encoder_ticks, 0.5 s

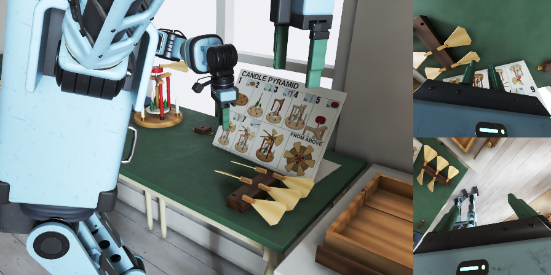R joints -1 126 36 118 -53 87 -137, 352 -320 456, 0 0 -100, 0 -100 0, 110. L joints 78 43 -77 122 68 -95 -104, 383 170 166, 5 1 -100, -1 100 1, 28. Torso joints 486. Base. Camera 57 -886 613, 23 88 -41, 97 -25 0
2039,3478,2457,3386,1450,3040,489,110,2941,2540,1173,3433,2819,969,863,28,486,0,0,2048

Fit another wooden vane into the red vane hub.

2038,3477,2457,3387,1450,3039,489,110,2946,2327,1051,3226,2765,1088,399,28,486,0,0,2048
